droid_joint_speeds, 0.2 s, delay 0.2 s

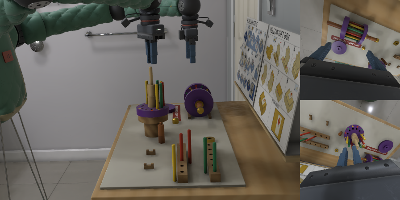R joints 121 49 -113 114 -72 83 34, 696 -211 285, 0 0 -100, -44 90 0, 16. L joints 99 28 -94 87 -82 91 -122, 864 57 242, 0 0 -100, 0 -100 0, 110. Torso joints 617. Camera 647 -1591 509, 2 97 -26, 100 -4 -5

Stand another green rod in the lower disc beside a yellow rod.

[-0.06, 0.21, -0.11, -0.21, -0.13, 0.03, -0.49, 0.79, 0.00, 0.01, 0.00, 0.00, 0.00, 0.00, 0.00, 0.00, -0.005]
